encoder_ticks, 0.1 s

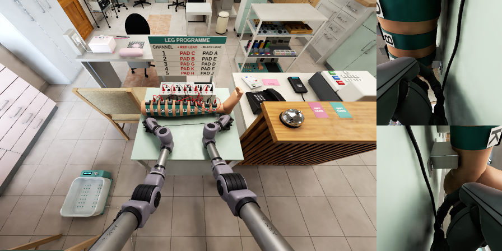R joints 36 -10 29 -88 -57 51, 658 -285 831, -2 -79 -61, 96 -17 20, 1, tips 15 34 108, 22 56 110, 5 44 66, -12 41 58, -27 38 54. L joints 28 -10 42 -86 -53 43, 638 286 830, 4 79 -62, -97 -11 -20, 0, tips 15 -35 108, 22 -56 109, 5 -43 66, -11 -40 59, -27 -38 53. Torso joints 794. Base. Head 0 60. Camera 227 0 1570, 50 0 -87, 0 -100 0
2461,1935,2372,1045,1405,2623,1,15,34,108,22,56,110,5,44,66,-12,41,58,-27,38,54,2367,1932,2531,1066,1447,2537,0,15,-35,108,22,-56,109,5,-43,66,-11,-40,59,-27,-38,53,794,0,0,2048,2049,2731

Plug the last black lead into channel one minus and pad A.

2424,1923,2520,1160,1415,2485,0,16,38,106,21,52,108,5,45,64,-11,41,58,-27,39,53,2368,1922,2610,1180,1446,2426,0,16,-38,107,21,-52,107,5,-43,64,-11,-41,57,-27,-39,52,794,0,0,2048,2051,2731
